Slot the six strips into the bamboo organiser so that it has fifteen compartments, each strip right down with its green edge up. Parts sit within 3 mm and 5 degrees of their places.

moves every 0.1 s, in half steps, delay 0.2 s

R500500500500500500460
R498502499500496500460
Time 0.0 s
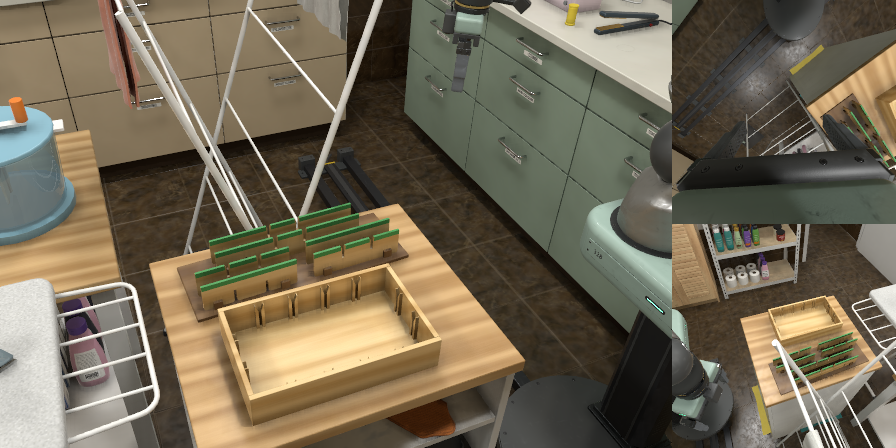C538 R562640538494600496479495402110e629548484

R495504493502490501460
R493506486503482503460
R491508482505474504469
R489510478503468505500
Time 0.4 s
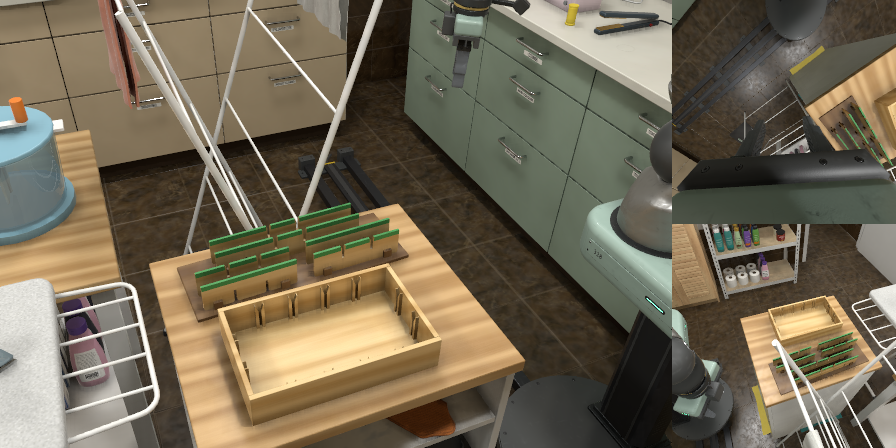C538 R561640536493600497487496401030e629548483

R486512476503464505500
R486514476505462504500
R486514476505462504500
R486512476503464505500
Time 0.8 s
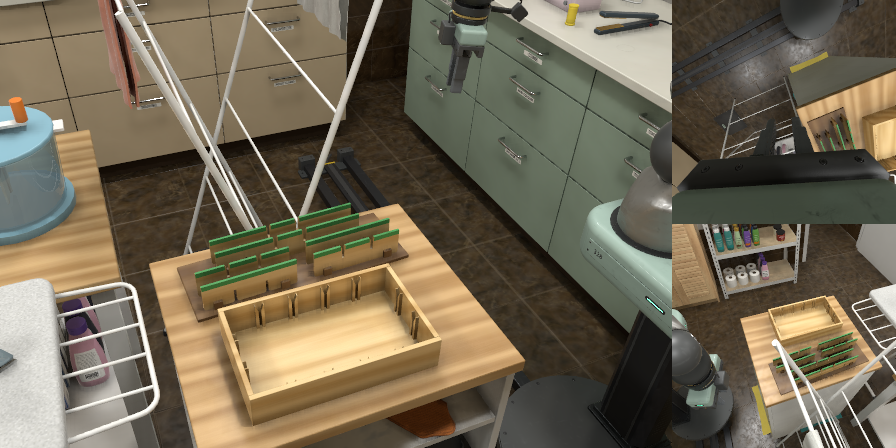C538 R559643532491600498510499400022e630548482

R488512474505464507500
R486512476505464507500
R485510475505462504500
R485512475505462504500
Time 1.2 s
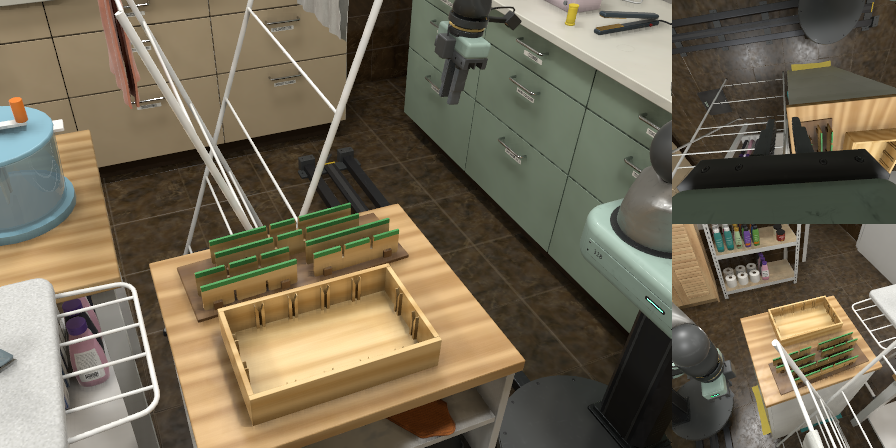C538 R556645526487599498537503407022e631548482

R486512476503464505500
R486512476503464505500
R485512475505464504500
R485512475506464505500
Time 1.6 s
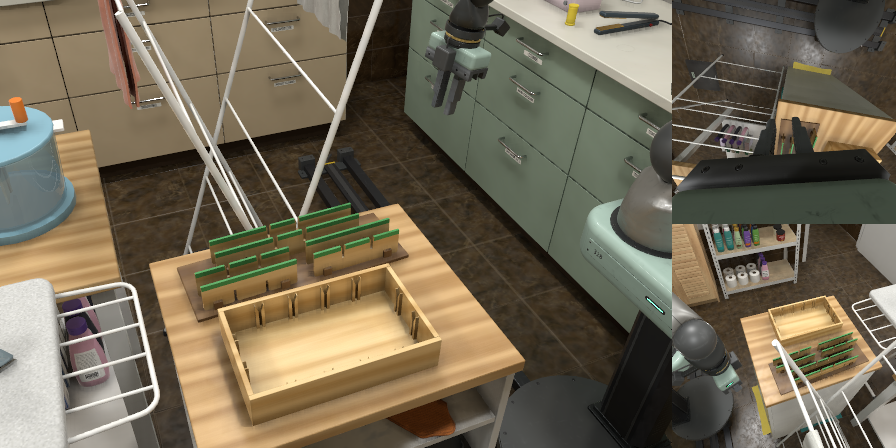C538 R553648521484599497562508422022e630548481

R486512476505462507500
R486510476503462505500
R486510476503464505500
R485512475503464505500
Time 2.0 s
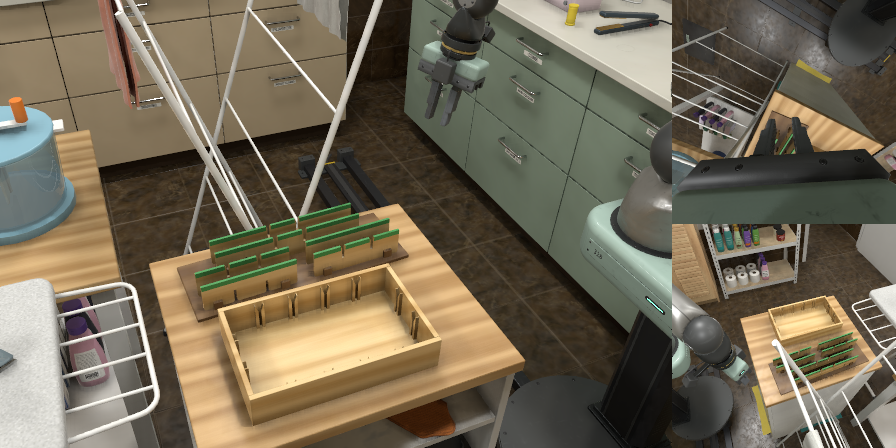C538 R549651515481598496583514446022e629548480

R485512475505464504500
R483512476506464505500
R485510475505462507500
R485510475503462505500
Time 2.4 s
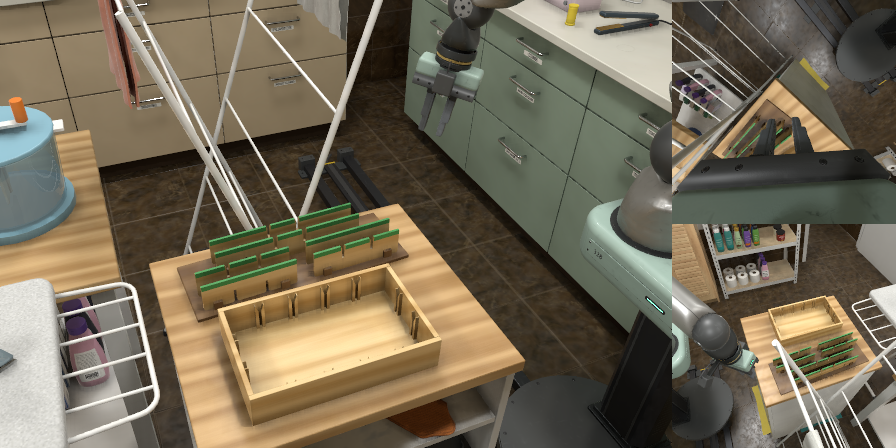C538 R546653510479598494593518468022e628548480

R483510476505464504500
R483510476505464504500
R485510475503464505500
R483510476505464507500
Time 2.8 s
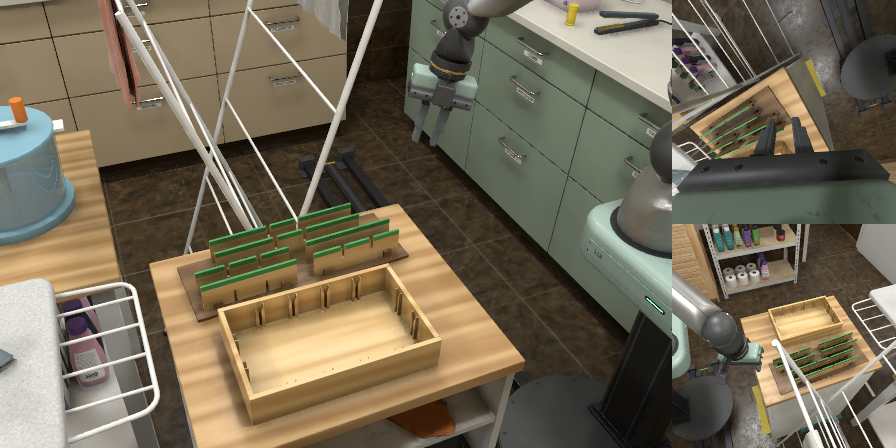C538 R542656504478597491597522500022e625549480

R483510476506464505500
R482508478508464506500
R482508478509464508500
R482508478509464508500
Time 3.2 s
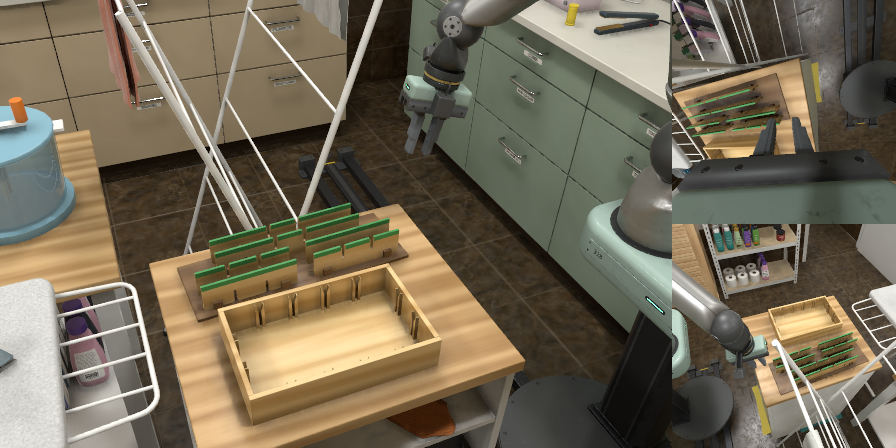C538 R539658498476596489593526528022e623549480

R482508478511464509500
R482508478511466509500
R481508476509466508500
R479508478511464506500
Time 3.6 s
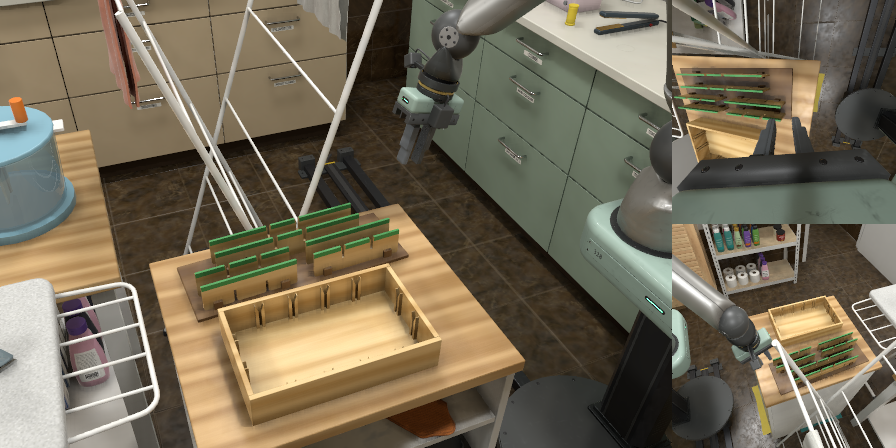C538 R535660493473596490580528554022e621550480

R478506479512464507500
R478506479511466509500
R478506479509466508500
R478504479509464508500
